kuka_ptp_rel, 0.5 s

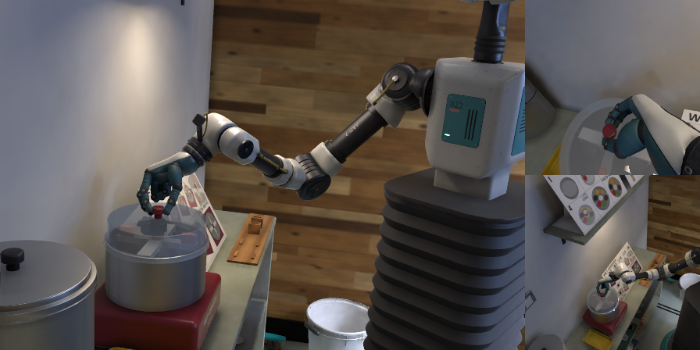R joints 23 32 98 20 -71 73, 592 -412 282, 49 41 -77, 57 -82 -7, 20, tips 14 25 125, 24 59 125, 6 61 125, -10 43 56, -22 42 50. Torso joints 359. Base. Camera 1302 514 692, -72 -64 -27, -68 73 8

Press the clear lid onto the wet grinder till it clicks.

PTP_REL {A1 0.06, A2 0.00, A3 -0.08, A4 0.01, A5 0.02, A6 -0.05}
GRIP(39.8)
SET_thumb({thumb_x -1.1, thumb_y -27.0, thumb_z 3.1})
SET_index({index_x 1.0, index_y 20.6, index_z 2.2})
SET_middle({middle_x -0.1, middle_y 18.0, middle_z 2.5})
SET_ring({ring_x 0.2, ring_y -0.8, ring_z 2.1})
SET_little({little_x -0.4, little_y -1.0, little_z 1.1})
